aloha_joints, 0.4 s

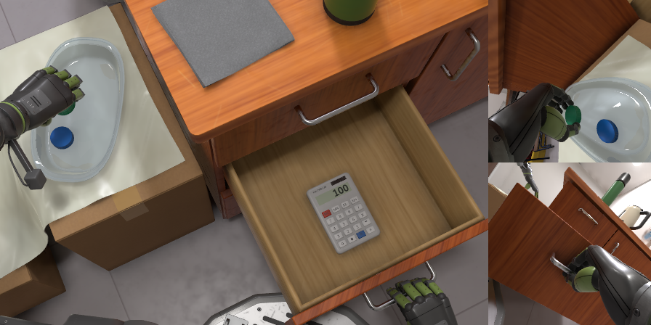R joints -29 33 -22 106 -41 18 52, 286 -100 402, 45 46 -76, 53 55 65, 0, tips 14 48 122, 21 53 126, 4 48 124, -12 47 121, -28 58 110. L joints -43 72 25 86 115 -27 -76, 398 583 511, 31 24 -92, -84 52 -15, 37, tips 16 -22 124, 21 -73 126, 4 -74 126, -12 -69 122, -28 -71 109. Torso joints 105. Camera 107 124 1485, 29 11 -95, 33 -94 -1
[-0.745, 1.258, 0.432, 1.495, 2.000, -0.473, -1.332, 0.38, 0.016, -0.022, 0.124, 0.021, -0.073, 0.126, 0.004, -0.074, 0.126, -0.012, -0.069, 0.122, -0.028, -0.071, 0.109, -0.507, 0.570, -0.390, 1.857, -0.721, 0.316, 0.908, 0.00, 0.014, 0.048, 0.122, 0.021, 0.053, 0.126, 0.004, 0.048, 0.124, -0.012, 0.047, 0.121, -0.028, 0.058, 0.110, 0.105]

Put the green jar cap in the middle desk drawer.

[-0.900, 0.950, 0.506, 1.890, 1.897, -0.052, -1.304, 0.23, 0.016, -0.036, 0.121, 0.021, -0.064, 0.124, 0.004, -0.068, 0.124, -0.012, -0.069, 0.122, -0.028, -0.072, 0.109, -0.513, 0.568, -0.386, 1.859, -0.719, 0.315, 0.906, 0.00, 0.019, 0.074, 0.108, 0.020, 0.033, 0.116, 0.005, 0.042, 0.121, -0.012, 0.044, 0.119, -0.027, 0.055, 0.109, 0.106]
